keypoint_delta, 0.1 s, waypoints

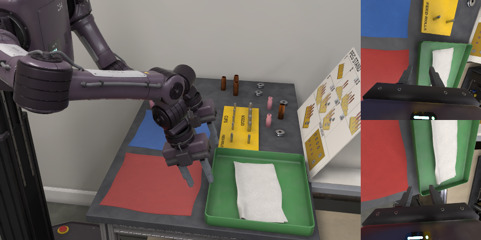R 46 677 844, 36 93 -6, 92 -36 -15, 44. L 74 676 1017, 36 93 -6, 92 -36 -16, 44. Base. Camera 1604, 0 51 86, 100 1 0

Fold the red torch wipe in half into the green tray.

R469503505492500501493503501 L476503503489508502478502504 B500500500
